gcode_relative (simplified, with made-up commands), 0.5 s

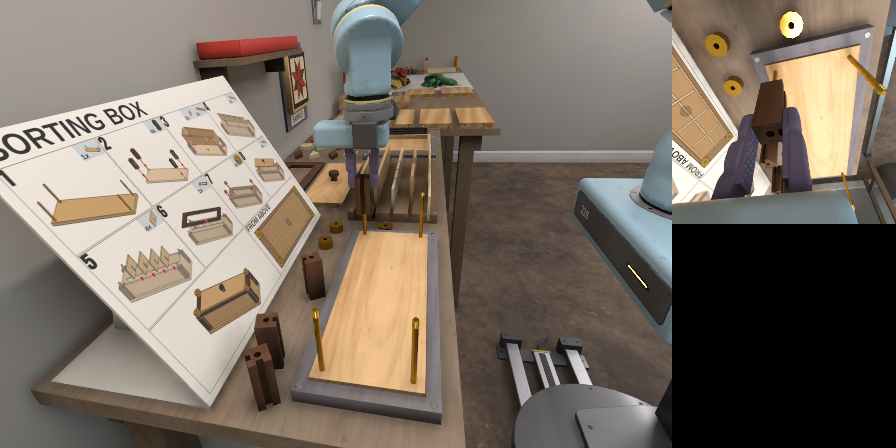R 524 50 98, 0 0 -100, -100 0 0, 21. Base. Camera 443 574 297, 23 -86 -46, -97 -22 -7

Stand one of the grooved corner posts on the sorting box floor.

G91 G1 X0.7 Y0.3 Z-36.1 A0.0 B0.0 C0.0 S0.0
